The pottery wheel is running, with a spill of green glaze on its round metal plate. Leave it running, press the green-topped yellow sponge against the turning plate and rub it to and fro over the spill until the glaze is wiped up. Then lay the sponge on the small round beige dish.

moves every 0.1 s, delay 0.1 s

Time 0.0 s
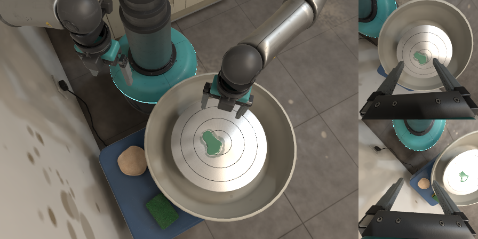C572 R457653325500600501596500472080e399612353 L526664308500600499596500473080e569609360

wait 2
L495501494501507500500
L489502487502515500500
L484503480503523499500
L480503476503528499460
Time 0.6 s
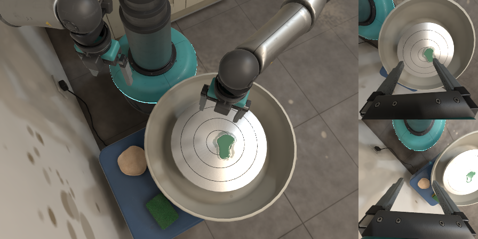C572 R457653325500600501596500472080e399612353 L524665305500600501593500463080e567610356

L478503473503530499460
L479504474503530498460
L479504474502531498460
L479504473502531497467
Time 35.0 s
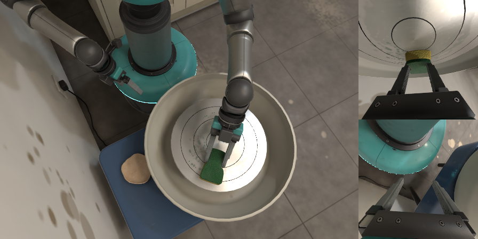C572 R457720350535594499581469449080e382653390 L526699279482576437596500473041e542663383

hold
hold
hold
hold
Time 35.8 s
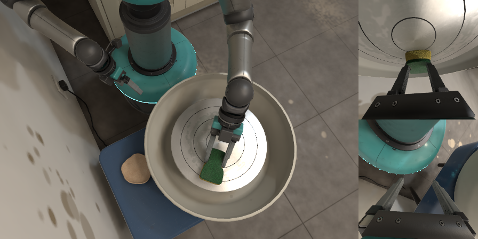C572 R457720350535594499581469449080e382653390 L526699279483576437596500473041e542663383

hold
L501502508
L504502517
L507502527
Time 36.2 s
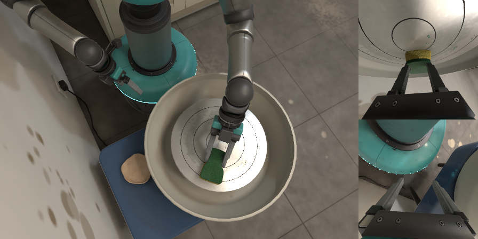C572 R457720350535594499581469449080e382653390 L526699280483576437596500473041e542663384

L508502531
L507502529e501492528
L505502520e499494519
L500502502
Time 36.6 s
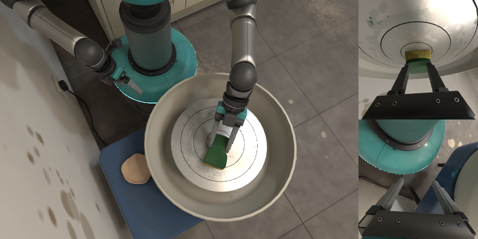C572 R457720350535594499581469449080e382653390 L529699291482576437596500472041e543660396

L495502483
L489502466
L486502456
L487502460
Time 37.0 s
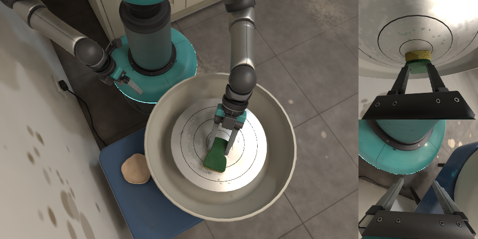C572 R457720350535594499581469450080e382653390 L528699286482576437596500473041e543662390

L490502472
L496502493
L502502510
L507502525
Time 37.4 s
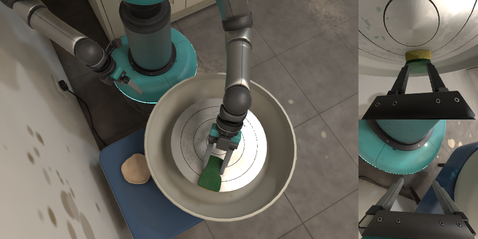C572 R457720350535594499581469449080e382653390 L524699274483576438596500473041e541664378

L509502532
L507502530
L505502521e501496520
L500502505e498501504
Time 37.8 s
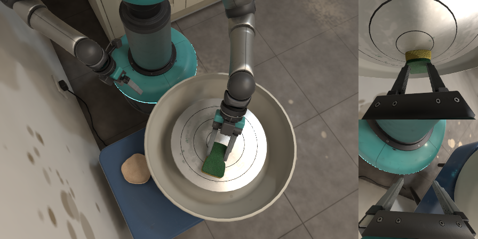C572 R457720350535594499581469449080e382653390 L528699285483576437596499473041e543661389

L496502490e497504488
L492502476
L490502470
L490502472
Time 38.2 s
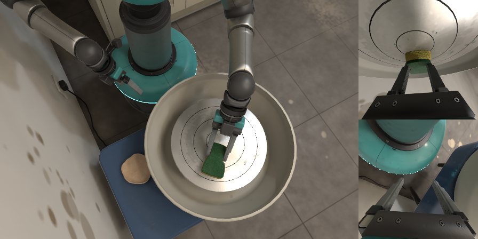C572 R457720350535594499581469450080e382653390 L527699282483576438596500473041e542663386

L493502480
L497502494
L500502506
L503502515
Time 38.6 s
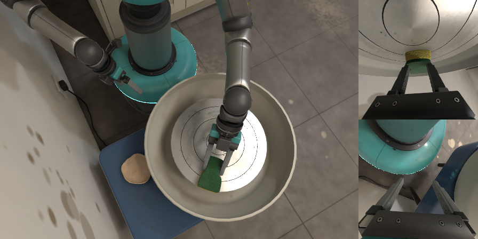C572 R457720350535594499581469449080e382653390 L524699273483576438596500473041e541664377

L505502519
L505502518
L502502513
L499502504
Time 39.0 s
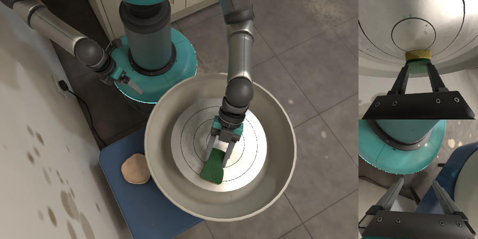C572 R457720350535594499581469449080e382653390 L526699280483576437596500473041e542663384

L497502494
L495503486
L494502482
L494502484
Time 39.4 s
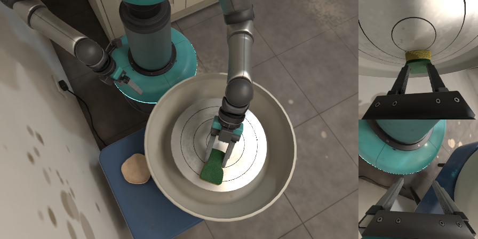C572 R457720350535594499581469449080e382653390 L526699278482576437596500473041e542663382

L495502488
L497502494
hold
hold
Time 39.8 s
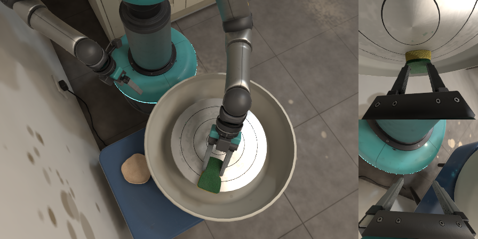C572 R457720350535594499581469449080e382653390 L524699273482576437596500473041e541664377

hold
hold
hold
hold
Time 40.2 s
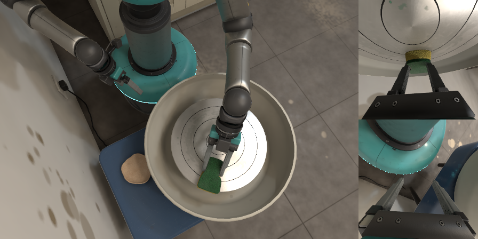C572 R457720350535594499581469449080e382653390 L524699272483576437596500473041e541664377

hold
hold
hold
hold
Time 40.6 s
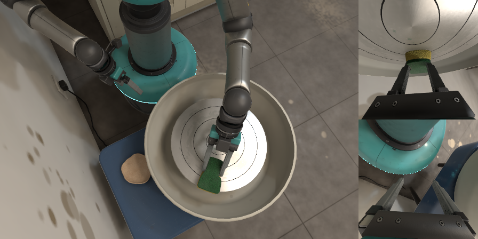C572 R457720350535594499581469449080e382653390 L524699272483576437596500473041e541664377

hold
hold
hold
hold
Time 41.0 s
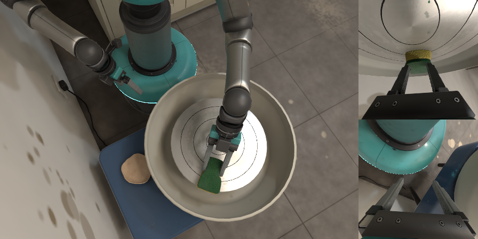C572 R457720350535594499581469449080e382653390 L524699272483576437596500473041e541664377

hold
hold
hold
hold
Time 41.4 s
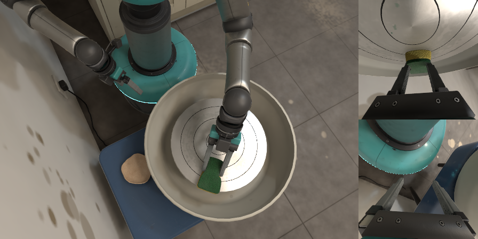C572 R457720350535594499581469449080e382653390 L524699272483576437596500473041e541664377

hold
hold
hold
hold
